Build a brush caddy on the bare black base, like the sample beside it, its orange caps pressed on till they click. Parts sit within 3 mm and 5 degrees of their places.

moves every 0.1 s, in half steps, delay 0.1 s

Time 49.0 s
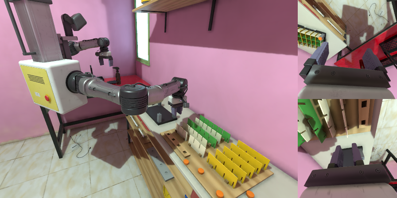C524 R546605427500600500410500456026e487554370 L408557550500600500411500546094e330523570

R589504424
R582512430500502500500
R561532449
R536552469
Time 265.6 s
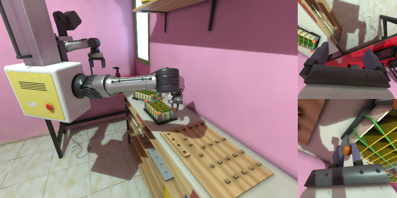C524 R545618465499600502403499523024e520543392 L396557531500600500403500524094e315523532

R481534493
R481534493496498505500
hold
hold
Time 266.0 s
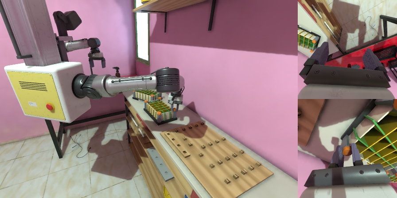C524 R545618465499600501403499523024e520543392 L397556531500600500403500524094e315523532

R487524495499500504500
R491516496499500502500
R496508499501500498500
R500502500
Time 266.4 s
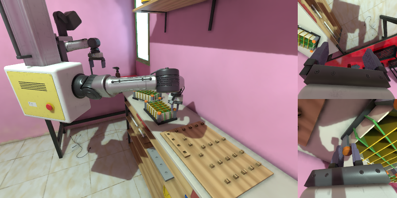C524 R545618465499600502403499523024e520543392 L396557531500600500403500524094e315523532

R502498501501500498500
R502496501
hold
hold
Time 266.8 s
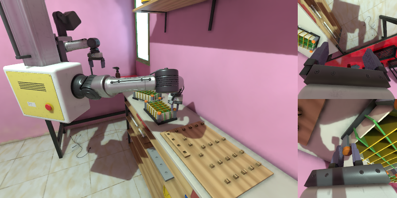C524 R545618465501600502403500523024e520543392 L396556531500600500403500524094e315523532

hold
R500498500
R500496500
hold
hold
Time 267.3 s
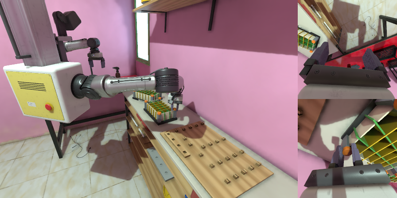C524 R545617465501600502403500523024e520543392 L396556531500600500403500524094e315523532

hold
R502502501
R502504501
R500506500
R500506500500500500518
